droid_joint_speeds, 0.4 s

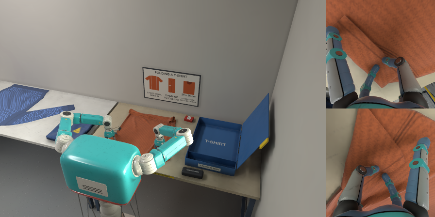R joints 85 50 -94 96 90 -67 -26, 480 -201 15, 1 0 -100, 2 100 0, 13, tips 0 -13 123, 91 0 113, 0 13 123, -93 0 111. L joints 73 53 -79 103 -98 77 -26, 450 207 16, 0 0 -100, -3 -100 0, 13, tips 0 13 123, 96 0 109, 0 -13 123, -93 0 111. Torso joints 400. Base. Camera -911 -691 1456, 77 26 -58, 31 -95 -1

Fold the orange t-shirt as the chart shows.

[0.04, 0.04, -0.07, 0.21, -0.05, 0.05, 0.22, 0.86, 0.000, 0.000, 0.000, 0.000, 0.000, 0.000, 0.000, 0.000, 0.000, 0.000, 0.000, 0.000, -0.03, 0.08, -0.01, 0.15, -0.03, -0.01, 0.04, 0.88, 0.000, 0.000, 0.000, 0.000, 0.000, 0.000, 0.000, 0.000, 0.000, 0.000, 0.000, 0.000, -0.001, 0.000, 0.000, 0.000]
